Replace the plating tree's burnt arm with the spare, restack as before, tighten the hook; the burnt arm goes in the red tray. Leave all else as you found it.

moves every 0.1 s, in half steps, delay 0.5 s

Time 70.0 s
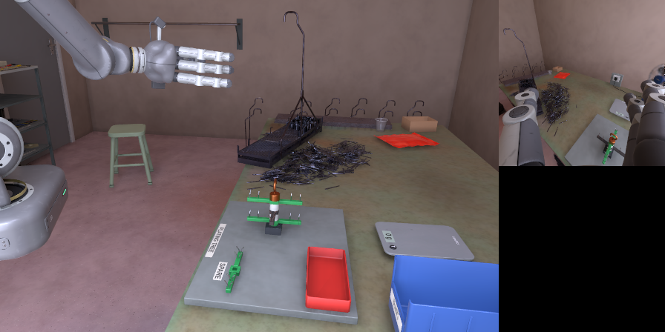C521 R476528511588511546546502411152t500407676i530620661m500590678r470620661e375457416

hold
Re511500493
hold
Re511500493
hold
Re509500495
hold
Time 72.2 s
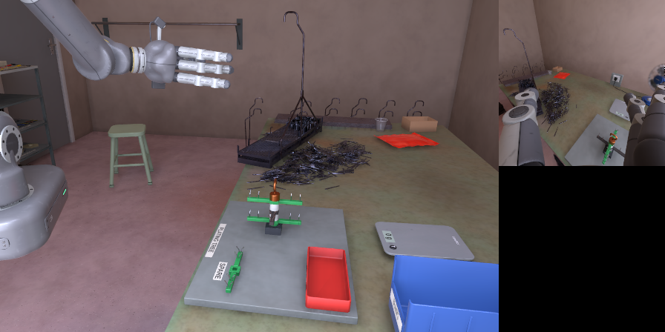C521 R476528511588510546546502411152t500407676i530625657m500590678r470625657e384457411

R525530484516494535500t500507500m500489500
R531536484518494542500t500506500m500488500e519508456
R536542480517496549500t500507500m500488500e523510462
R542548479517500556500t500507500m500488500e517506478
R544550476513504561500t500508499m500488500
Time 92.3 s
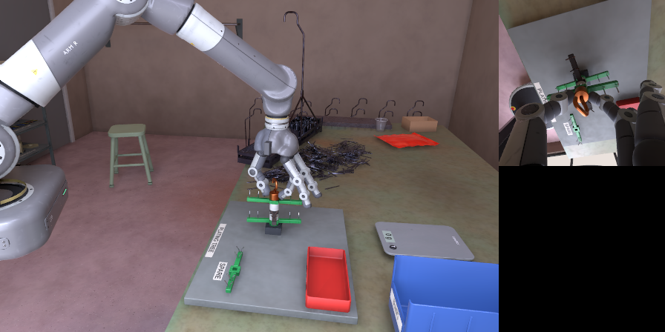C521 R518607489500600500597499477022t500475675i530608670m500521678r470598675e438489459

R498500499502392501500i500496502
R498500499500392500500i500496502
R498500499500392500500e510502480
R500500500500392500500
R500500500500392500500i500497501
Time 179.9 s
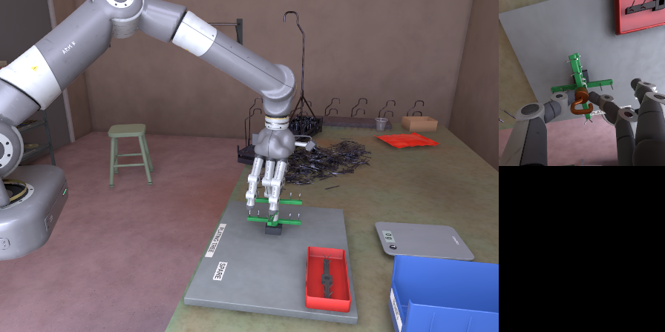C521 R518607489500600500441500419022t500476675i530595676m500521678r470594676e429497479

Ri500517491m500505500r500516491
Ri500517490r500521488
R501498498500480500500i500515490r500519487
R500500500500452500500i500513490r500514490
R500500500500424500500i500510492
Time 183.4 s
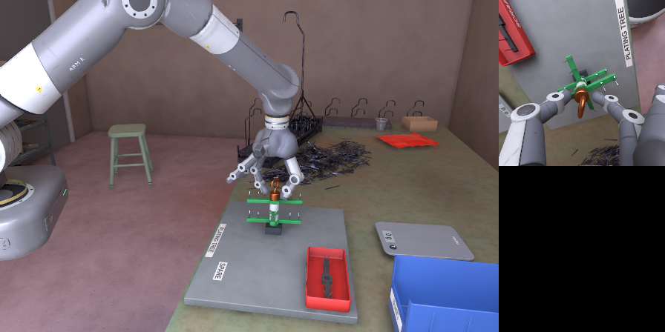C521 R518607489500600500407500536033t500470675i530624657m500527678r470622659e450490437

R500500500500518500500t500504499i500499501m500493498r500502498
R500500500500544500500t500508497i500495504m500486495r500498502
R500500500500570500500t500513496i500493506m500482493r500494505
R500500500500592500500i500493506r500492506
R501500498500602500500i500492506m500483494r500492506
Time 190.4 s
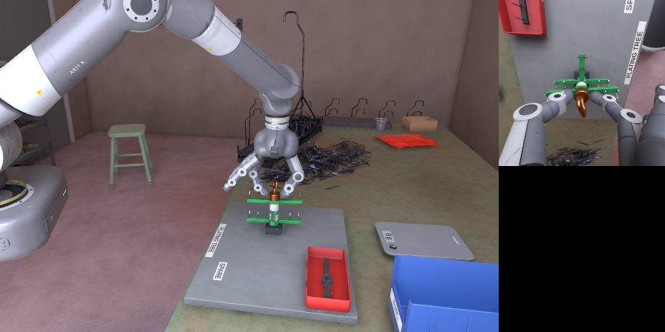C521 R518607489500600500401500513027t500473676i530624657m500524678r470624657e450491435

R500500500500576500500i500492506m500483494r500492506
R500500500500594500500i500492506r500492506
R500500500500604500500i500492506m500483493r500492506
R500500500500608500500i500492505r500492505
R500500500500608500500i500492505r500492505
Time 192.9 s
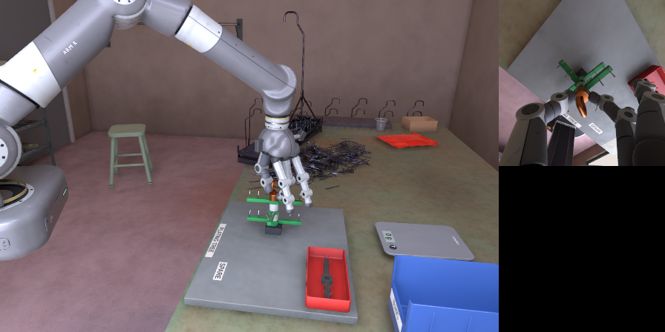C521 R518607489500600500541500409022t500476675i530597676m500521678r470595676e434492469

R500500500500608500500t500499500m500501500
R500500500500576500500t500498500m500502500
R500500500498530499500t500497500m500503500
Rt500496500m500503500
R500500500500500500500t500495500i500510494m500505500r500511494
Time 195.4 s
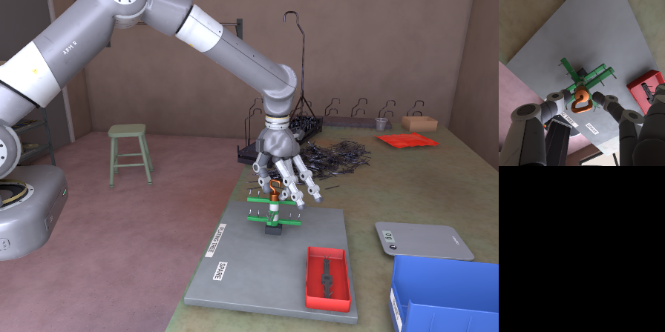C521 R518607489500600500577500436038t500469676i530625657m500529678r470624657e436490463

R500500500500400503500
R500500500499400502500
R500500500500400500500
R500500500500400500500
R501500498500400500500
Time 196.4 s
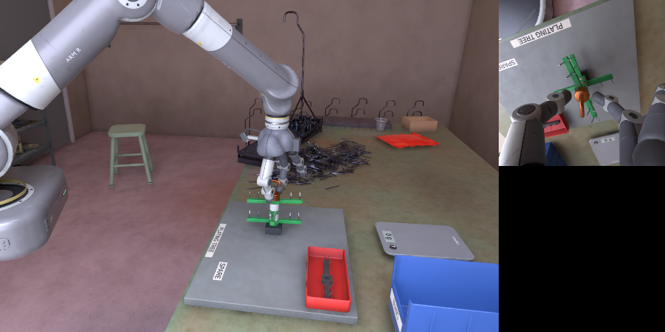C521 R518607489500600500532500595037t500469676i530625657m500529678r470624657e444489447

R500500500500472500500t500504500m500496500
Rt500504500m500496500
Rt500504500m500496500
Rt500499500m500499500
R500500500500520500500t500503499i500499501m500494498r500499501
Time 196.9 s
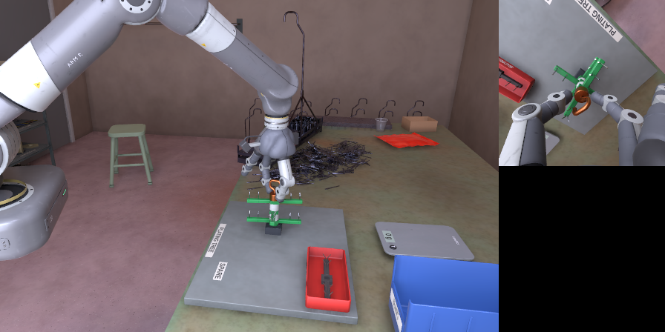C521 R518607489501600500443500582031t500472675i530625657m500526678r470624657e447489441

R500500500500546500500t500508497i500496504m500487495r500493506
R500500500500574500500t500513496i500492507m500481493
R500500500500594500500t500512496i500491507r500492506
R500500500500602500500t500512496i500492507r500492506
R500500500500606500500i500492506r500492506
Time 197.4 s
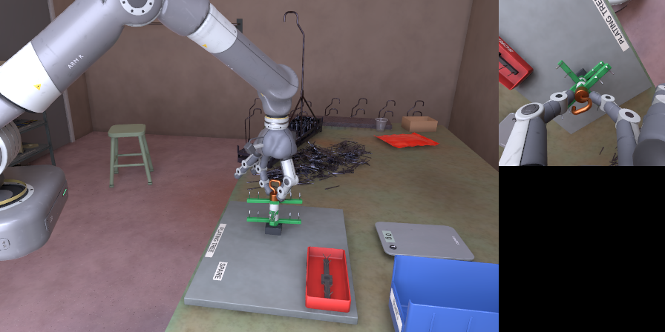C521 R518607489501600500443500582025t500474676i530625657m500523678r470624657e447489441

R500498500500606500500i500492505r500492505
R501498498500604500500i500492505r500492505
R501500498501604498500i500494504r500492505
R498500499501604498500i500493504r500492505
R498500499500606500500r500492504
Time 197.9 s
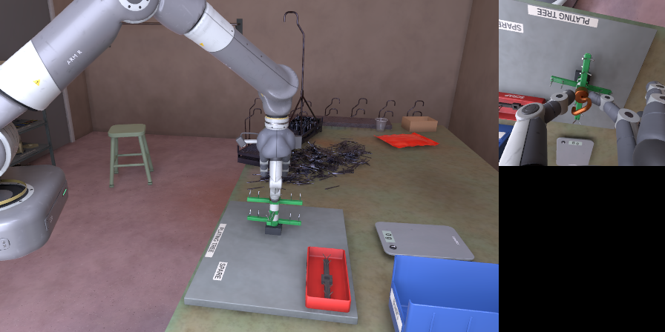C521 R518608489500600499525500597022t500476675i530613666m500521677r470613666e444489447

R500500500500606500500
R500500500500604500500i500497501r500496502
R498500499500604500500i500497501r500496501
R500500497500606500500i500497501r500497501
R498500499500606500500i500496502
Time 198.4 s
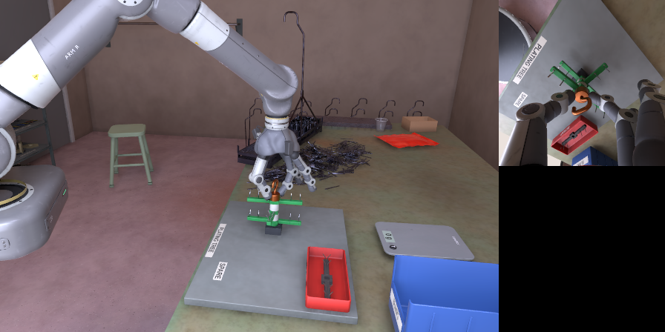C521 R518608489500600500595500531022t500476675i530602673m500521677r470600674e440489455

R500500500500604500500e479510539
R500500500498604499500
R500500500498604499500
R498498499500606500500
R498500499500606500500
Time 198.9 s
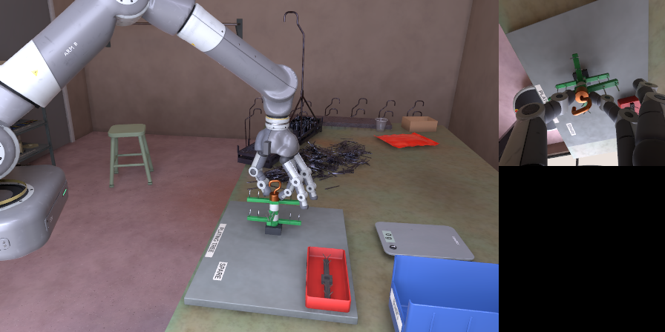C521 R518608489500600500570500428022t500476675i530596676m500521677r470595676e436490463

R500500500498604499500
R500498500498596499500
R500500500500586500500
R498500499500572500500
R498500499500560500500t500510496m500484494
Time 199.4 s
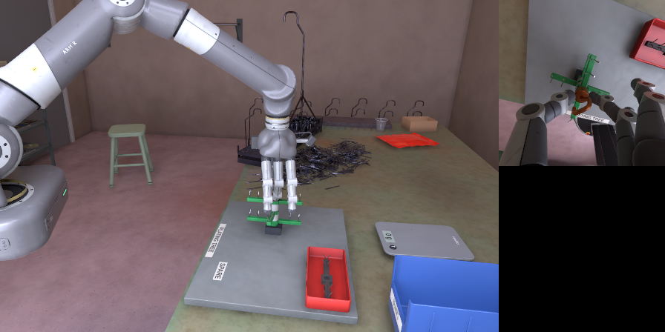C521 R518608489500600500486500401022t500476675i530595676m500521677r470595676e432494473

R500500500500546500500t500505499m500493498
R499500502500532500500t500499500m500501500
R500500500500520500500t500498500m500502500
Rt500497500m500503500
Rt500496500m500504500
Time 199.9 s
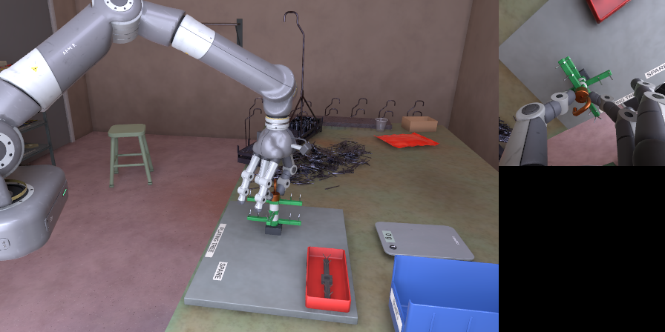C521 R518608489500600500422500438022t500476675i530595677m500521677r470595676e428498481

Rt500494500i500511494m500505500r500511494
Rt500496500i500517491r500520489
Rt500498500i500517490r500520488
R500494500t500493500i500516489m500508500r500517488
R500486500i500512491r500511491
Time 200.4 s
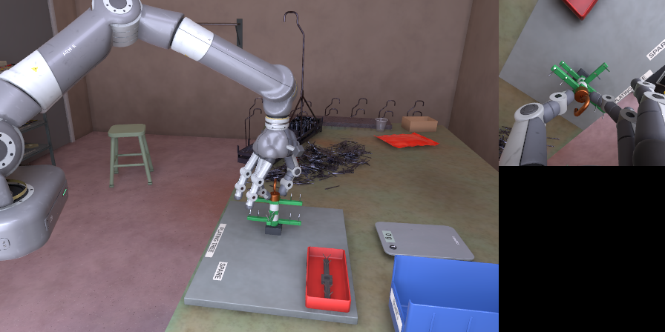C521 R518608489500600500412500452029t500473676i530595677m500525678r470595676e428500482

R498474499i500510492r500508494
R498462499i500506495
R500448500r500503498
R499434502i500502498
R496428499500496497500
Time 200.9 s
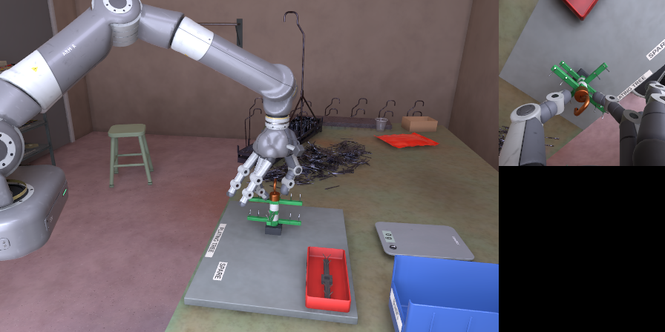C521 R518606489500600500412500452045t500465676i530618662m500533678r470619661e427499482

R489430494503490492500
R477438487507480485500i500503497
R466448481509468476500
R461460479507462472500
R458470479506462469500
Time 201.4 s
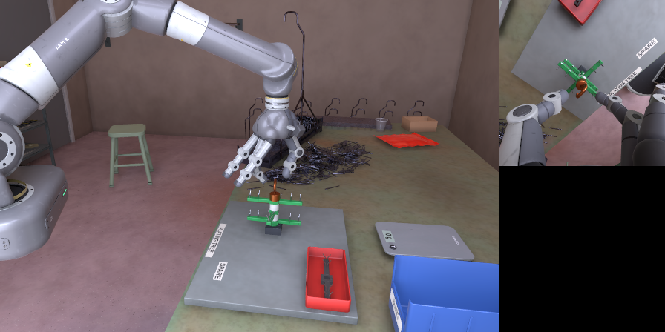C521 R518591489501600500413501451050t500463676i530623659m500536678r470625657e423492479

R458478479505464468500
R458480479504464470500
R461484479500466467500
R461488479499468466500
R467492484498474473500
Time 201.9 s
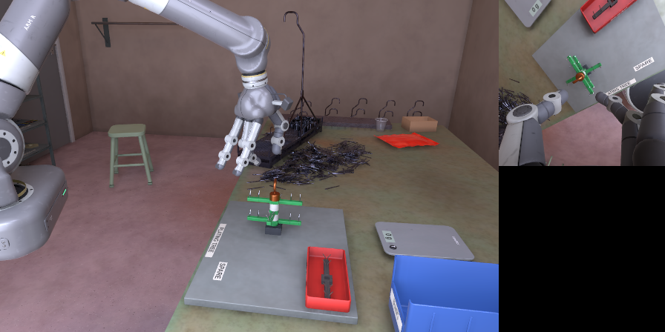C521 R510578485522597511434523429050t500463676i530622659m500536678r470625657e404472465

R479494488498482480500
R491498495497490490500
hold
R500500500500500500500
hold
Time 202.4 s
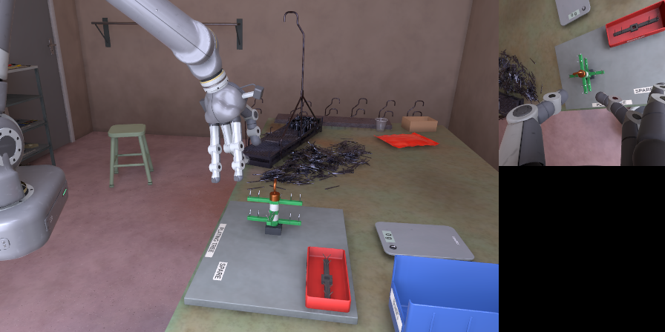C521 R499574480545587522469539413050t500463676i530622659m500536678r470625657e390460439

hold
hold
hold
hold
hold
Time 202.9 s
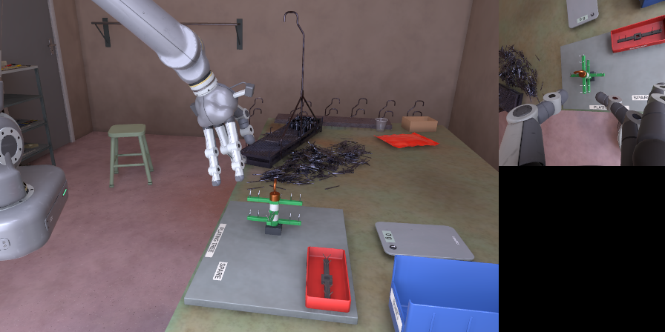C521 R498574479547585524474539412050t500463676i530622659m500536678r470625657e389459435

hold
hold
hold
hold
hold
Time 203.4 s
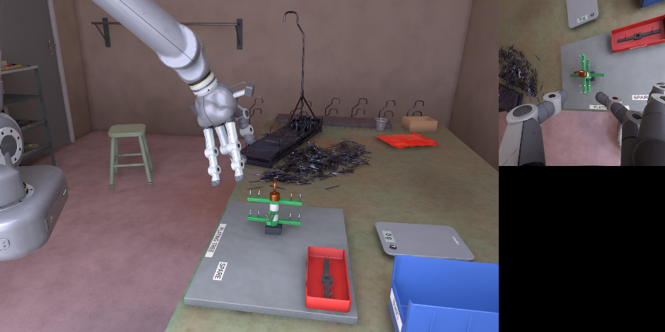C521 R498574479547585524474539412050t500463676i530622659m500536678r470625657e389459435

hold
hold
hold
hold
hold
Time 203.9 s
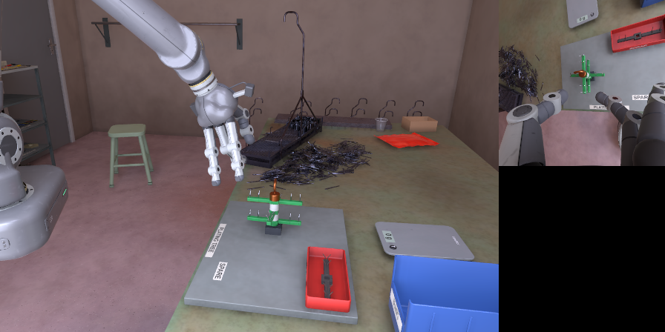C521 R498574479547585524474539412050t500463676i530622659m500536678r470625657e389459435

done
